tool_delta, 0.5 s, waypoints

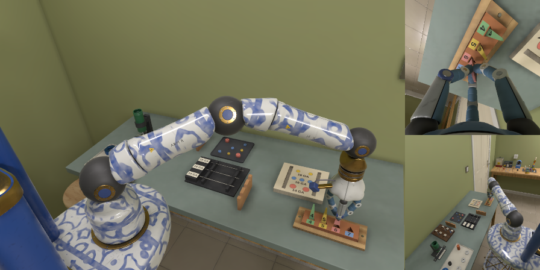R 330 698 577, -2 100 -1, 47 2 88, 0, tips 0 -6 146, 8 4 146, -8 5 146. Base. Camera 1589, -5 56 83, 100 10 0

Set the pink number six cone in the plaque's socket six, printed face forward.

R500501502500500500499t500507496i490495494m510494494 B500500500
